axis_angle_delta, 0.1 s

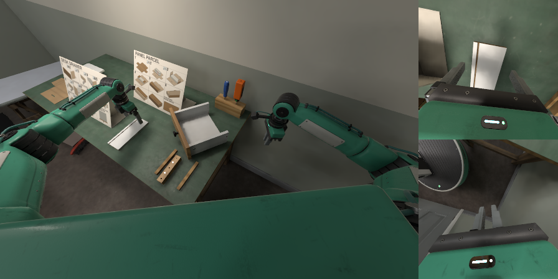R 463 -312 124, -4 0 -100, 99 -15 -4, 16. L 723 375 74, 0 0 -100, -58 -81 0, 107. Base. Head -6 55. Camera 127 -7 669, 56 -6 -83, -10 -100 0

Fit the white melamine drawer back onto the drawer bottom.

right position: 0.0 0.0 0.0; rotation: 0.98 -0.21 -0.04 0.1
left position: 0.0 0.1 -1.5
base: 0.0 0.0 0.0
